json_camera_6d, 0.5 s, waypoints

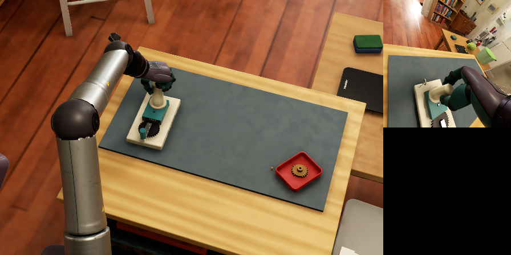R -102 -115 1880, -2 60 80, 89 -35 29, 23, tips 15 27 124, 24 66 125, 6 65 125, -10 43 56, -22 42 51. Base. Camera 1555, 0 -60 -80
{"arm": {"position": [-0.102, -0.115, 1.880], "rotation": [-0.452, -0.716, 0.532, 0.892, -0.350, 0.286], "gripper": 0.023, "thumb": [0.015, 0.027, 0.124], "index": [0.024, 0.066, 0.125], "middle": [0.006, 0.065, 0.125], "ring": [-0.010, 0.043, 0.056], "little": [-0.022, 0.042, 0.051]}, "base": [0.000, 0.000, 0.000]}

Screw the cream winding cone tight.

{"arm": {"position": [-0.103, -0.116, 1.881], "rotation": [0.350, -0.743, 0.570, 0.937, 0.279, -0.212], "gripper": 0.011, "thumb": [0.016, 0.028, 0.124], "index": [0.024, 0.066, 0.125], "middle": [0.006, 0.066, 0.124], "ring": [-0.010, 0.042, 0.056], "little": [-0.021, 0.041, 0.051]}, "base": [0.000, 0.000, 0.000]}
